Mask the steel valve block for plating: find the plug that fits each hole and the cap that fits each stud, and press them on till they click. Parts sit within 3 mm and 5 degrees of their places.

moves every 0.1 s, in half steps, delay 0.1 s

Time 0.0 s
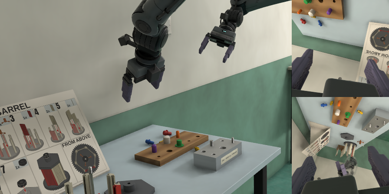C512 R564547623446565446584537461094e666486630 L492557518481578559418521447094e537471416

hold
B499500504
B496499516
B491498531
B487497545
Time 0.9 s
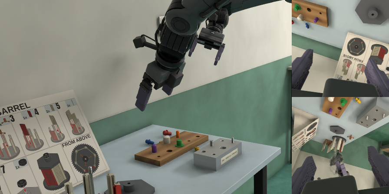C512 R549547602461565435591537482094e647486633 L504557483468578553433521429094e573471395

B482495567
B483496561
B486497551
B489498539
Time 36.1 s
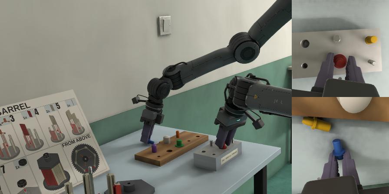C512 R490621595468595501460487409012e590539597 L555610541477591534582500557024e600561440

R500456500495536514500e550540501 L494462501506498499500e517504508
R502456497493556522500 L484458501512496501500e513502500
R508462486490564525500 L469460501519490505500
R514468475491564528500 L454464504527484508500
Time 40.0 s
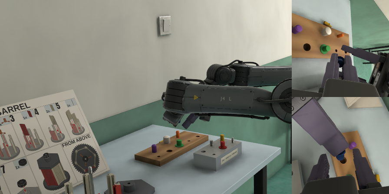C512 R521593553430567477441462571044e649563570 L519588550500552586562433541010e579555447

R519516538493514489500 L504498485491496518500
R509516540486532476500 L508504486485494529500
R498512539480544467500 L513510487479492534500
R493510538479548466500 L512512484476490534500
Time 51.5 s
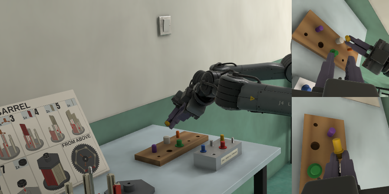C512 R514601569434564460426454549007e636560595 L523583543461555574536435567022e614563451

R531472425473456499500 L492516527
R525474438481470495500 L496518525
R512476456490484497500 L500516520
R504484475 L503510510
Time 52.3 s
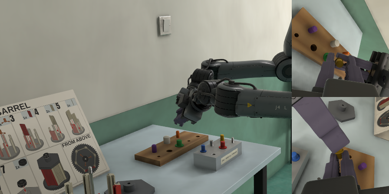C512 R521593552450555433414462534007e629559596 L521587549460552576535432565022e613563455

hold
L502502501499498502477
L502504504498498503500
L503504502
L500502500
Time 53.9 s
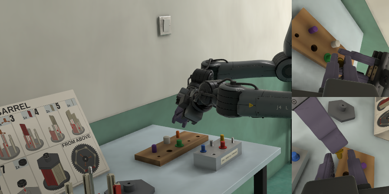C512 R521593552450555433414462534026e629559596 L521588549459552575535433566010e614563455

R507512533 L505494486493500502500
R509516547500512490500e511500509 L512496481485504506500
R507512546502530474500e515504494 L519506479473508512500
R505510536504542465500 L522514474466510514500
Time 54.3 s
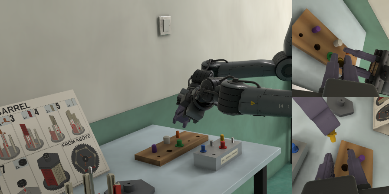C512 R522596561448560439415470543026e632559598 L524588546458559569540444572010e614563451

R503510538503548464500 L527518472462512513500
R505510542501550466500 L531520473460514512500
R505508542502552468500 L532520475463516509500
R505506542501554470500 L535520471464518507500
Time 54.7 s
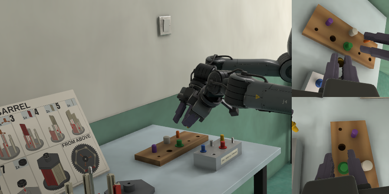C512 R523598570447575461432489572026e634560595 L531592540459574554552470580010e612562444

R504506544501554473500 L537520468464520505500
R506508545501556476500e501506470 L540522468463522502500
R507508546500558477500 L543522468464522497500
R509508547500558480500 L543526468468522495500
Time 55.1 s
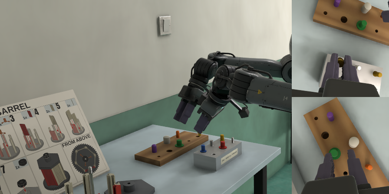C512 R524599579450584480462499593026e634561589 L539596534465585540564490577010e610562440

R509508550502558481500 L535532474475520496500
R507512546502554484500 L525534484482514496500
R505520539501550488500 L511532493
R504530531501536493500 L501524498
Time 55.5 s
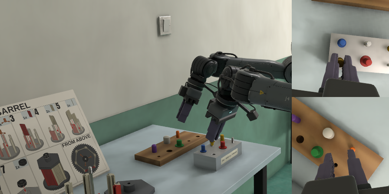C512 R525602589458591501504501600026e635561590 L545603529472591529573500569010e610562440

R500540520
R497534510
R499516504502500501500
R500502500
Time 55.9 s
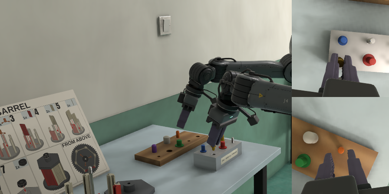C512 R525609593460592506515500599026e636560595 L545605529472591529573500569010e609561439

L500500500
hold
R494510501 L500506500
R487528500 L500516500
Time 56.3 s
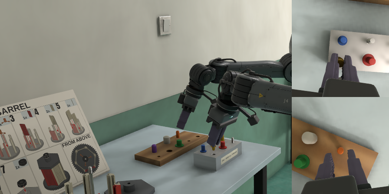C512 R525609593460591506516500599026e635560595 L545605529472591529572500569010e609561438

R483536502 L500520500
R488532503 L500518500
R492520501 L500516500
R497510500 L500516500
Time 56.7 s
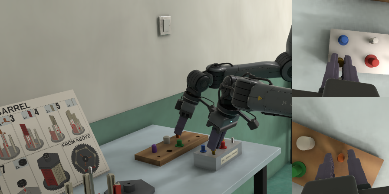C512 R522617593460591506516500599026e633559597 L545610529472591529572500569010e607561436

L500518500
L499520502
L499522502
L498528503500500497500
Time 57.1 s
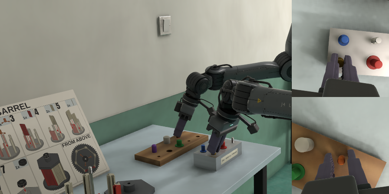C512 R522617593460591506515500599026e633558598 L545611529472591530573500569010e605560435

L498532503
L498530503498500499500
L499518502
L501502498
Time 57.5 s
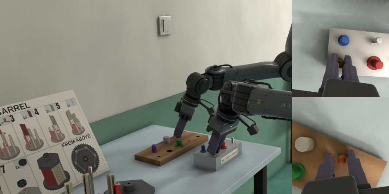C512 R522617593460591506515500599026e633559598 L545612529472591530573500569010e605560435

L501494498
L501492498
hold
hold
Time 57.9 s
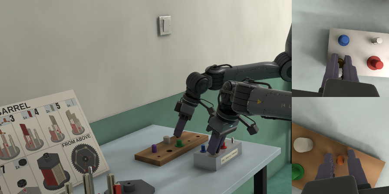C512 R522617593460591506515500599026e633559598 L545612529472591530573500569010e606560435

R500500500500500500473 L501492498498500499520
hold
hold
hold
hold
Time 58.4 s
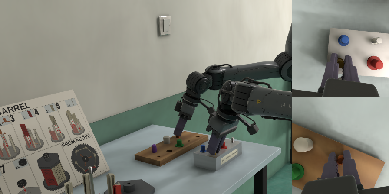C512 R522617593460591506515500599012e633559598 L545611529472591530573500569026e606560436

hold
R500498500 L500496500
R500480500500498500500 L501480498
R501456498503494500500 L499462502
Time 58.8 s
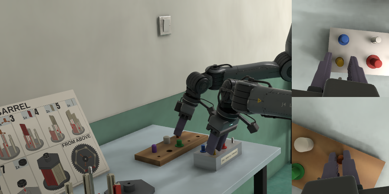C512 R522616593460591506515500599012e633559597 L545610528473592529573500569030e608561437

R510440487507484501500 L481462515
R524438473512476501500 L458472528500498500500
R544454456510476500500 L439484539500496500500
R562476440507478501500 L432492546500496500500
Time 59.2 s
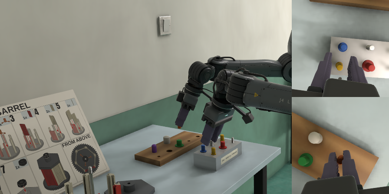C512 R526603589458590507502494600012e638560595 L539603533472591529572499569030e606562448

R567488430503480500500 L429496546500496500500
R570490430500482497500 L429496549500496500500
R568490429497484498500 L428494547499496502500
R568490429497484498500 L426494546499496502500
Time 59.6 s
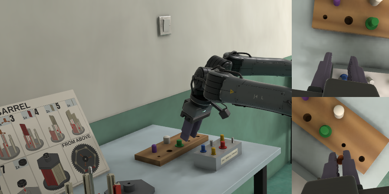C512 R541600574458591502487492599012e651561591 L523602543472592528570499572030e593560461

R570490430494486498500 L428496547502496501500
R568488429492486497500 L430498547502494501500
R568490429492488497500 L438510540
R562496434492490497500 L450524532500496500500
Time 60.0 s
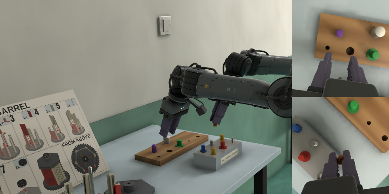C512 R557597559460591494477497597012e663560587 L507602553470592527567500574030e579554471

R541514454494492498500e514490544 L470534522
R518530474e491488574 L487536510
R505524494e492490547 L493522502
R502510497e500498510
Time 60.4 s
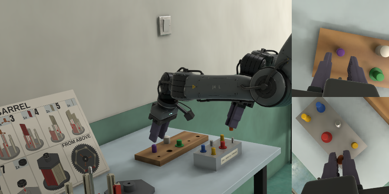C512 R565601551461592489472499596012e664558598 L501609557470592527566500575030e575551474

Re499500502 L501502496
hold
hold
hold
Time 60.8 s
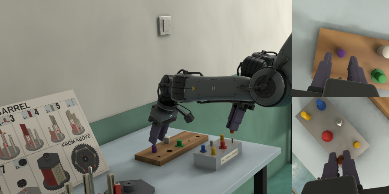C512 R565601551461591489472500596012e664558598 L501609557470592527566500575030e575551474

hold
R500512500 L500500500
R502524501
R502524501
